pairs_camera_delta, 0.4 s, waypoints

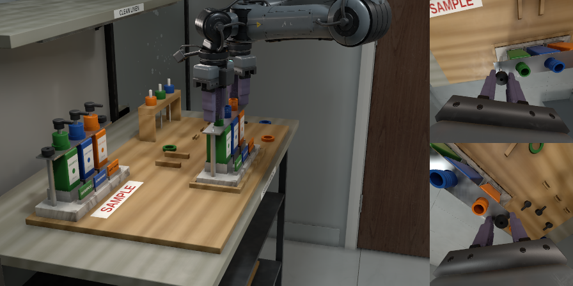R 64 -122 1532, 0 94 34, -58 -28 77, 37. L -2 -66 1312, 0 94 34, 60 -28 75, 25. Base. Camera 580, 0 -94 -34

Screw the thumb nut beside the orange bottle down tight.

R: position x=+0 y=+0 z=+0 | L: position x=-2 y=+8 z=+3 grip=-24 | base forward=+0 left=+0 turn_left=+0.0
